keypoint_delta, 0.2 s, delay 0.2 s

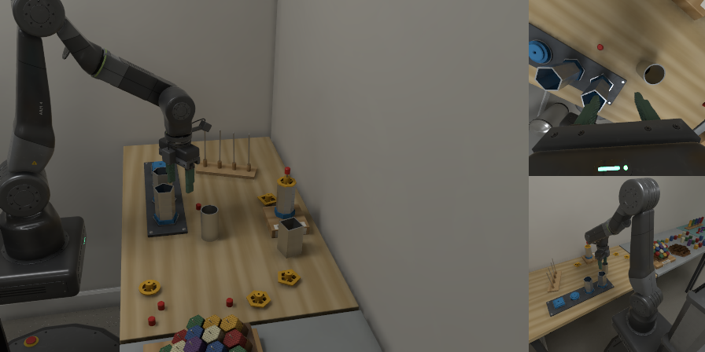R -200 722 1187, -1 100 0, 75 1 -66, 63. Base. Camera 1672, 2 50 86, 100 -4 0

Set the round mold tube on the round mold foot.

R570511469503502497503499497
